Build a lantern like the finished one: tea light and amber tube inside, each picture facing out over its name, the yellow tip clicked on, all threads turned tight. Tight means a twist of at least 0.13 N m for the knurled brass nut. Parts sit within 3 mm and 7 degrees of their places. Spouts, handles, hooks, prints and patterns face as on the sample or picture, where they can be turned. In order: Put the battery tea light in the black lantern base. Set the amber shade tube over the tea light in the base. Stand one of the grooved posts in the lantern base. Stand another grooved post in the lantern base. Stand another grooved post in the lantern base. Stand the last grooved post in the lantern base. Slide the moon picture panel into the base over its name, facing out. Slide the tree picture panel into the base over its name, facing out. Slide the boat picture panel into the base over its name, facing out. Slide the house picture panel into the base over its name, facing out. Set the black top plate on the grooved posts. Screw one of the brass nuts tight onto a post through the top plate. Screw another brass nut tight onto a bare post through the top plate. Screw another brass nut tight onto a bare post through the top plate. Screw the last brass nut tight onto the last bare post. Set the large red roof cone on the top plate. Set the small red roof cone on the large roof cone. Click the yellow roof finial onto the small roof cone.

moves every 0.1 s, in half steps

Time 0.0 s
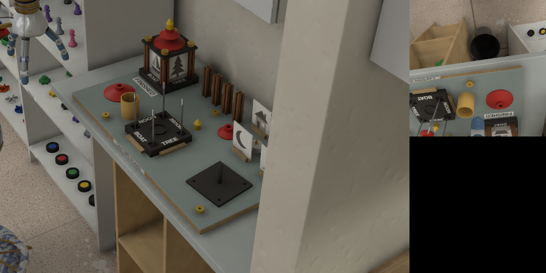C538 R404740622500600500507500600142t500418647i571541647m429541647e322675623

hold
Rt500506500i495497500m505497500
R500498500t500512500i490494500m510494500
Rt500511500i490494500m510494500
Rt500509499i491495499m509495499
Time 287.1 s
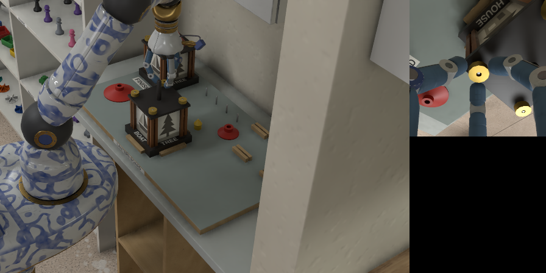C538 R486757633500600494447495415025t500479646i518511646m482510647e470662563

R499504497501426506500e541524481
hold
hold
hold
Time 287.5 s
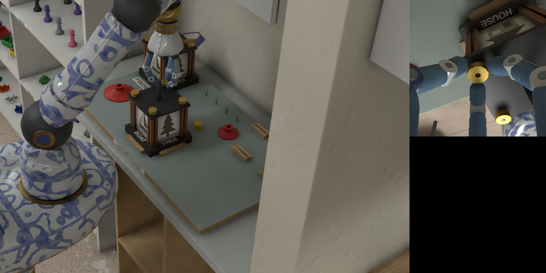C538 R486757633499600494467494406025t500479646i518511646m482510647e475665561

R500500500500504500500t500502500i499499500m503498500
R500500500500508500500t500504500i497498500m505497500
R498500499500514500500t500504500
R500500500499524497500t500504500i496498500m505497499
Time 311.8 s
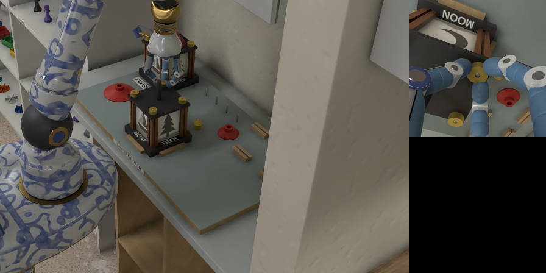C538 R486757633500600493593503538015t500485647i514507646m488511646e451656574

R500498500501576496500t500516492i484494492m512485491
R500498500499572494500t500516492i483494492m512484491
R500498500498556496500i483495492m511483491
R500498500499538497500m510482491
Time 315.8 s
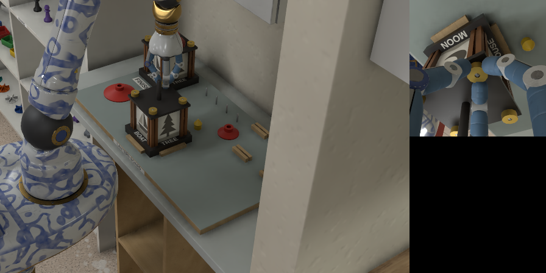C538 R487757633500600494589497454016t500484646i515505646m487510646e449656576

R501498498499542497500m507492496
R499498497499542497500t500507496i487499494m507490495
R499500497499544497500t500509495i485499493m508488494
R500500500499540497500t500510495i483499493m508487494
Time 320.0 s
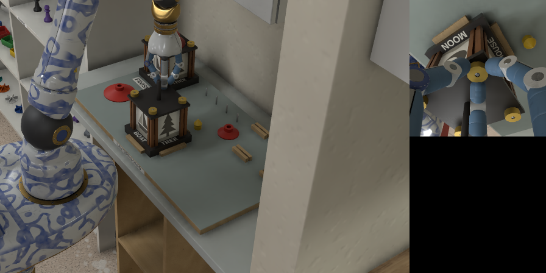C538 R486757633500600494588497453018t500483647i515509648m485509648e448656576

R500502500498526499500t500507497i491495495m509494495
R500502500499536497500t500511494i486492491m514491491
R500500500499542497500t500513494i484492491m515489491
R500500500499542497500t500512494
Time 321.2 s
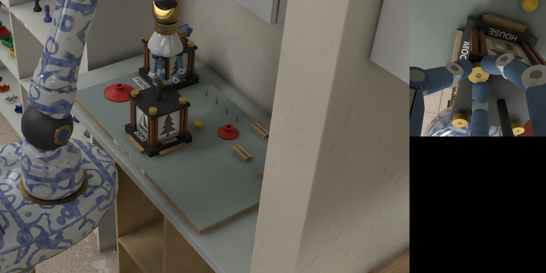C538 R486757633500600494537494407015t500485646i515504646m488510646e447656577

R498500499500514500500i480502492m510484491
R498498499501516498500
R498498499499526497500i480503492m510483491
R498500499499534497500
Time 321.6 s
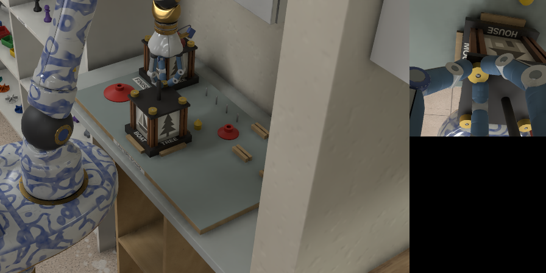C538 R486757633500600494523494403015t500485646i515503646m488511647e446656577

R498500499500530500500
R500500500500498500500t501510495i480504492m510481491
hold
hold
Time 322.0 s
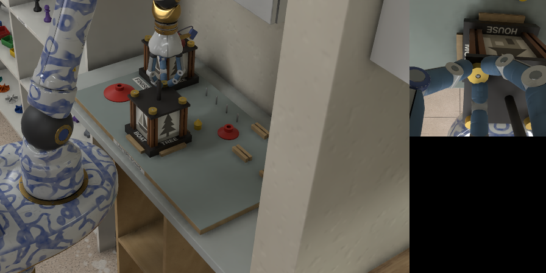C538 R486757633500600494518494402015t500485646i514504646m487510647e446656577

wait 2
Rt501509496i483499493m512486491
R498498499t500504498i493500497m505493496
Rt500499500i500501500m499500500
Rt500499500i501501500m499500500
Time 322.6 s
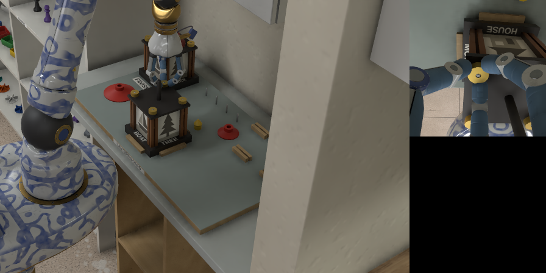C538 R486757633500600494518494402017t500484646i516504646m486511647e446656577

Rt500498500i501502500m498500500
Rt500498500i501502500m498500500
Rt500496500i502503500m496501500
Rt500493500i506507500m493503500
Ri505507500m494502500
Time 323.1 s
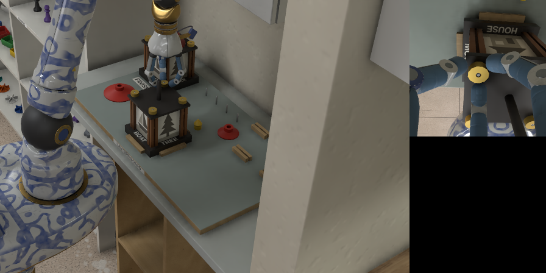C538 R486757633500600494517494402025t500479646i519507646m482512647e446656577

Rt500495500i503505500
hold
R500490500i500501500
R500478500
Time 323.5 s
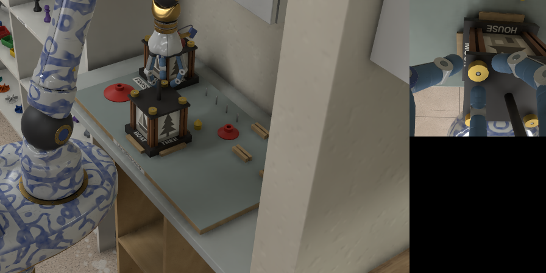C538 R486756633500600494517494402034t500475646i522512646m478513647e446656577

R492472509
R480472520500496500500
R462484540502492501500
R443500558503488499500
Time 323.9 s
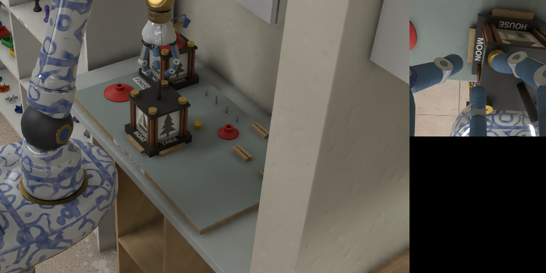C538 R482751637500600494520494402035t500475646i522512646m478513647e444655577

R428518573504484501500
R420530579504480501500
R422542578504480501500
R424552577506480499500
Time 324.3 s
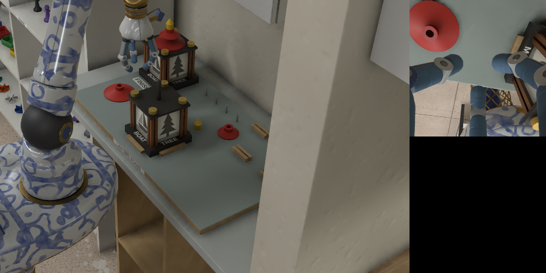C538 R466757652501600497533496406035t500475646i522512646m478513647e443658585

R431562569507480500500
R439570560506482502500
R458570542504488501500
R476566525
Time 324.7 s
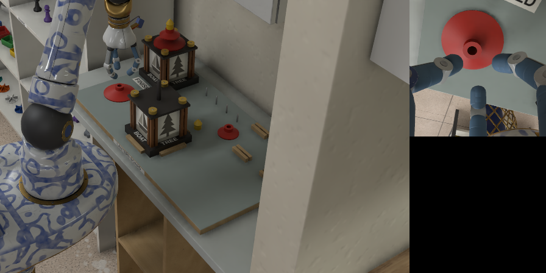C538 R453773665501600500545499410035t500475646i522512646m478513647e442665597

R489552510
R498534503
R500518500
hold
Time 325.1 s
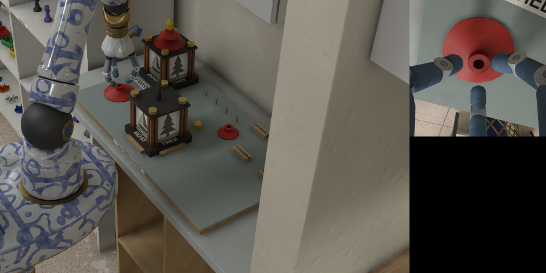C538 R452779666501600500545499411035t500475646i522512646m478513647e443668601

hold
hold
R503512499500498500500
R503524499
R503528499500498500500
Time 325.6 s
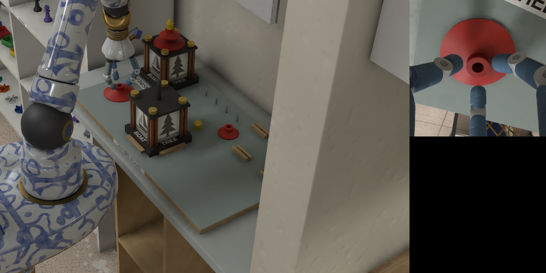C538 R452782666501600500545499411035t500475646i522512646m478513647e443669602

R500524500
R500514500
R500506500
hold
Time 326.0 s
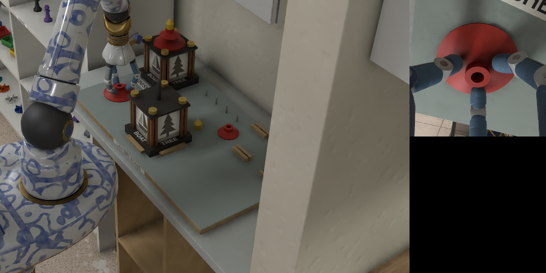C538 R453785666501600500546499411035t500475646i522512646m478513647e444670604

hold
Rt500502500i498499500m503498499
Rt500504500i496498500m505497499
Ri496498500m505497500
Rt500504500i496498500m504497500
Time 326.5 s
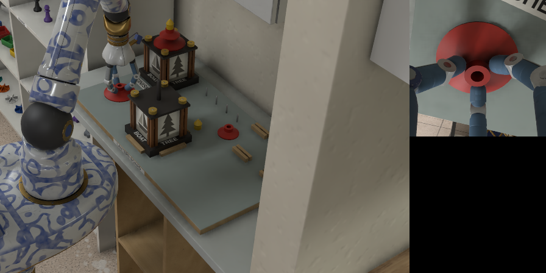C538 R453785666501600500546500411027t500478646i519511647m482511647e444670604

Rt500504500i496498500m504497500
Rt500504500i496498500m504497500
Rt500499500i495498500m505497500
Ri495497500m505497500
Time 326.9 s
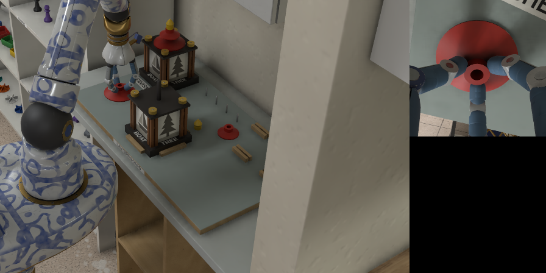C538 R453785666501600500546500411023t500480647i517510647m484509647e444670604

Ri494497499m506497499
Rt500501500i497499499m503499499
Rt500507498i491495495m510495495
Rt500512495i485492491m516491491
R500502500t500515493i480489488m520489487
R500498500
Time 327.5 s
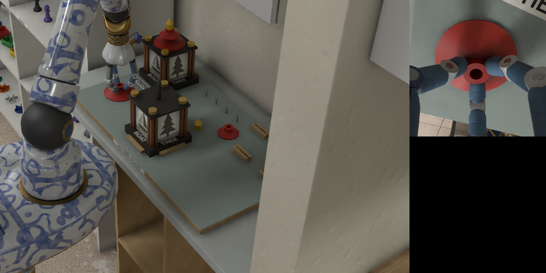C538 R453785666501600500546499411019t500480646i515508647m486508647e444670604

R500488500m519490489
R502462497e504484479
R508434488m518490490
R519408472
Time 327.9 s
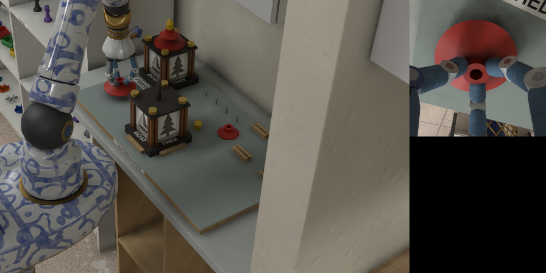C538 R453777665502600500546500411018t500480646i514508646m487508647e444667599

R527396455500498500500
R538394439
R547400425499498502500
R552410417
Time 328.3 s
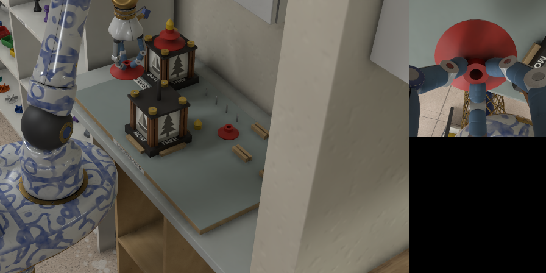C538 R459759656501600501547500412018t500480646i514508646m487508647e441657583

R554418411497498501500
R557424406497496501500
R559432402
R560442401i483489490
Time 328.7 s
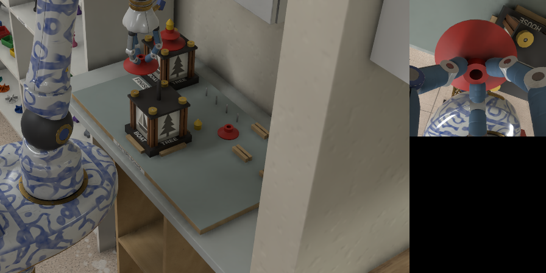C538 R472740635501600501548501412018t500480646i514508646m487508647e436651566

R557454406
R549474422
R539494440
R523510465
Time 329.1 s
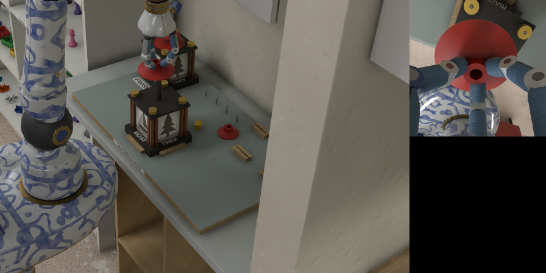C538 R482734620500600501548501412018t500480646i515508647m487508647e432649558

R510516485498498499500
R502512497
hold
hold
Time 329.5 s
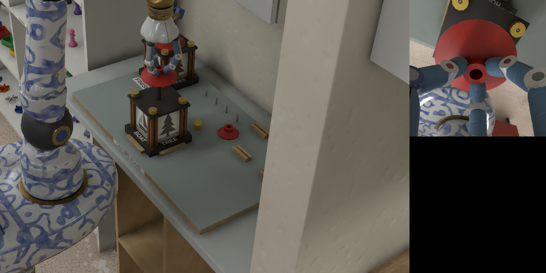C538 R484737617501600500549500413018t500480646i515508647m487508647e432649558

R500500500
hold
R499504497498500499500
R501506496
R501508496498500499500
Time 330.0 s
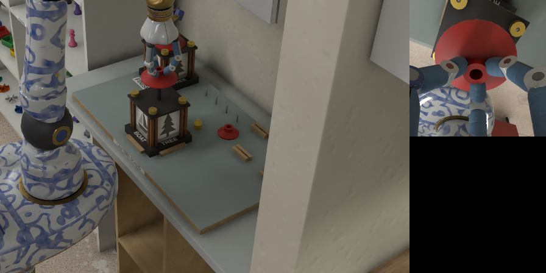C538 R484737616501600499549499413018t500480646i515508647m487508647e432649558

R501508498t500514493m517489490
R500510500
R500510500
R500510500
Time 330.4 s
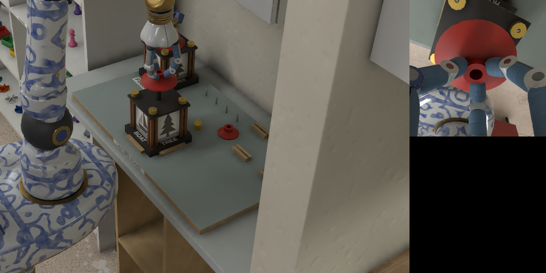C538 R484740616501600499549498413018t500480646i515508647m487508647e433649559

R498508499
hold
hold
hold
R503510499
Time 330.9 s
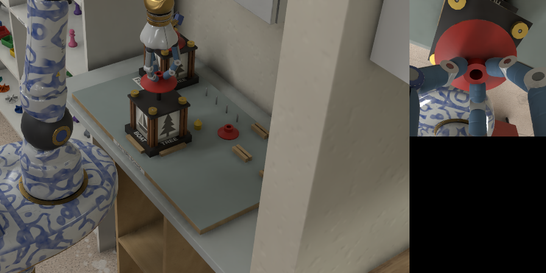C538 R483741616501600499549498413018t500480646i515508647m487508647e433649559

R503522499
R500540500
R498550499
R500546500
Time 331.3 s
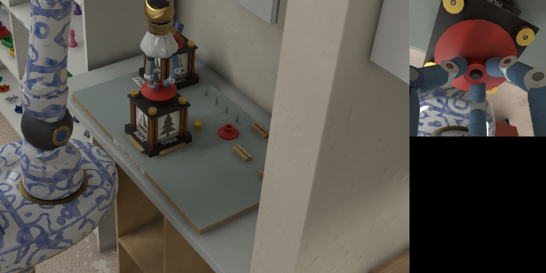C538 R484748616501600499549498413018t500480646i514508646m487508647e435650561

R500532500
R500522500
R500516500
hold
